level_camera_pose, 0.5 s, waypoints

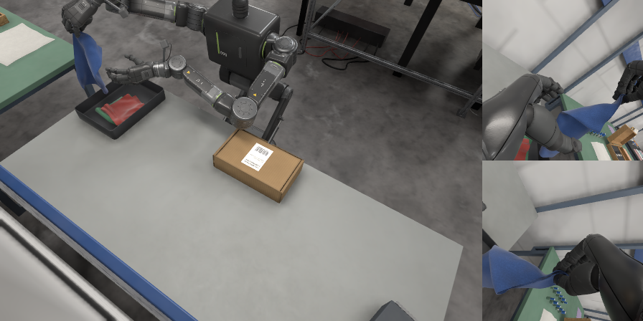R -567 670 1050, -52 81 26, -51 -5 -86, 0, tips 15 39 125, 22 50 126, 2 48 126, -13 47 122, -28 49 109. L -435 763 1003, -88 3 48, 48 0 88, 86, tips 15 4 124, 21 -97 125, 4 -97 125, -12 -97 121, -28 -97 106. Base. Camera 1883, 2 80 59, 100 -3 0
R358667512448581526449495414000t500500500i500500500m500500500r500500500l500500500 L391691501412503548548500588086t500500500i500500500m500500500r500500500l500500500 B500500500

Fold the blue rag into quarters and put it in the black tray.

Rt504533484i497481491m502490494 L391691501413503548548500588086l501500499
